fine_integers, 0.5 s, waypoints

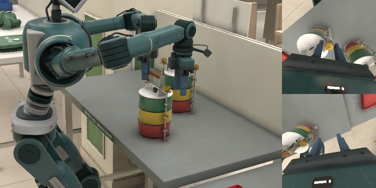R 452 -302 1072, -1 -1 -100, 12 -99 0, 50. L 372 -47 1040, 0 -1 -100, 39 92 -1, 35. Base. Camera 101 -1680 1584, 14 92 -35, 99 -14 3
45203,-30204,107226,31308,1847,-127,4977,37198,-4730,104049,6216,30779,-151,3509,0,0,0

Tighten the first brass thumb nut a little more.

44015,-24904,108247,30818,5815,12,3577,39485,-2045,109211,6215,30781,-152,5009,8,-24,1
